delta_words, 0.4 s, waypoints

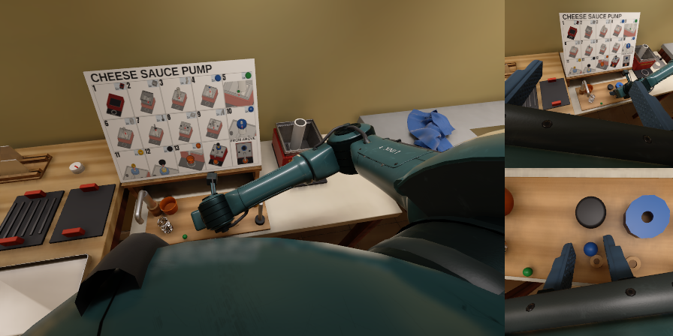R -110 596 290, -18 90 40, 91 0 41, 36. L -378 110 37, 20 40 89, 97 6 -24, 110. Base. Head -25 52. Camera 642, 0 79 62, 100 0 0

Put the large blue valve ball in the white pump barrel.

R down 20 tipaway 0
